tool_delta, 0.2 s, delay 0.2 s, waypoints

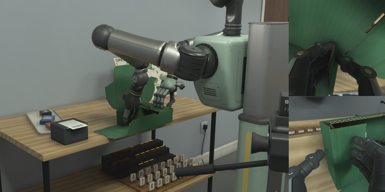R 103 468 1818, -27 92 -26, -64 -38 -66, 50, tips 0 -34 145, 23 36 148, 0 34 146, -23 34 147. L -80 515 1712, -28 93 23, -37 11 -92, 0, tips 0 5 143, 23 -12 146, 0 -10 146, -23 -8 147. Base. Camera 1302, 0 22 97, 100 -1 0

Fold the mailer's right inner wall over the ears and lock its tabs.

R500499502504500500499t500498500i500495500m500497501r500497500 L501500504499500500500t500485492i500501500m500513495r500513494 B500500501
